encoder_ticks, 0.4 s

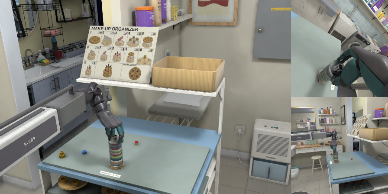R joints -5 91 147 -36 -101 104, 666 -57 158, 1 0 -100, -22 -97 0, 51, tips 15 13 122, 24 79 123, 7 78 123, -8 29 65, -17 31 57. Torso joints 697. Base. Camera -277 -718 775, 83 44 -35, 46 -89 -4
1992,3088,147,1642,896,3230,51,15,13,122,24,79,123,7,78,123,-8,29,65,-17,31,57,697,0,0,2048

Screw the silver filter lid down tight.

2006,3087,191,1694,755,3435,36,17,27,120,23,71,122,7,70,121,-8,29,63,-16,31,58,697,0,0,2048
